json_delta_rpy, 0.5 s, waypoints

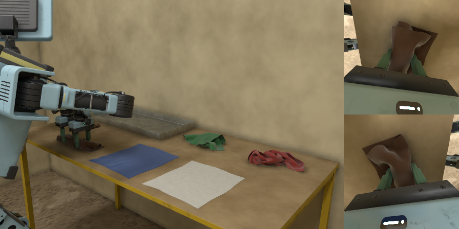R 375 -65 821, 1 0 -100, -100 0 -1, 50. L 374 54 821, -1 0 -100, 100 1 -1, 50. Base. Camera -471 -1357 1366, 73 63 -26, 65 -76 1

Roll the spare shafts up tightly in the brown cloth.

{"right": {"position": {"x": -4.8, "y": 0.2, "z": -0.5}, "rotation": {"roll": 0.1, "pitch": 0.0, "yaw": 0.0}, "grip": 0.43}, "left": {"position": {"x": -5.9, "y": -0.6, "z": -0.9}, "rotation": {"roll": -0.1, "pitch": 0.0, "yaw": -0.1}, "grip": 0.43}}
